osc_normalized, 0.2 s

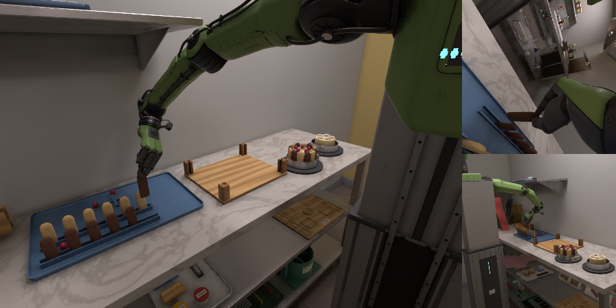R 192 -649 1002, 56 -11 -82, 19 98 0, 0, tips 15 38 124, 16 58 125, 7 45 63, -10 43 56. Base. Camera 471 -22 1323, -67 -63 -39, -67 74 -3

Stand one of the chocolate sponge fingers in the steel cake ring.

[0.001, -0.001, 0.014, 0.000, 0.000, 0.000, 1.00, 0.000, 0.000, 0.000, 0.000, 0.000, 0.000, 0.000, 0.000, 0.000, 0.000, 0.000, 0.000, 0.000, 0.000, 0.000]
